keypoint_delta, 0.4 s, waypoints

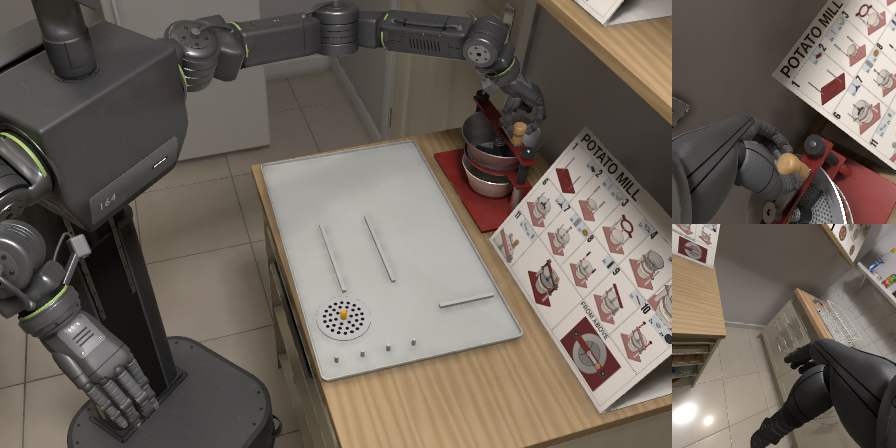R -254 694 429, 0 100 0, 84 0 -54, 81, tips 13 -10 103, 18 89 104, 3 90 105, -11 90 102, -24 88 86. L 367 796 1080, -1 100 0, -100 -1 7, 22, tips 13 -23 104, 20 -57 105, 5 -58 104, -9 -36 47, -18 -35 43. Base. Camera 1012, 0 70 71, 100 0 0

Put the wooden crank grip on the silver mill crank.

R500500500500500500500500500 L500485500488501502514500500t500507500i500494500m500494500r500501504l500501503 B500500500
